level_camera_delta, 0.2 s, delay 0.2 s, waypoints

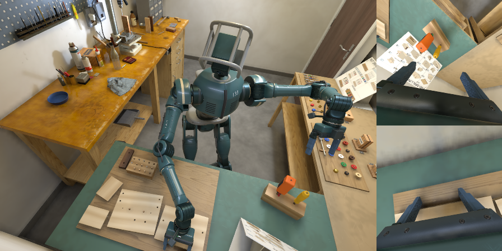R -2 949 137, -14 87 -48, -97 -2 26, 90. L 593 622 444, -6 89 -46, 98 13 13, 110. Base. Camera 978, 4 74 67, 100 -5 0

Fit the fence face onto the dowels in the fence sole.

R502500502499499500500 L500501501501500500500 B500500500
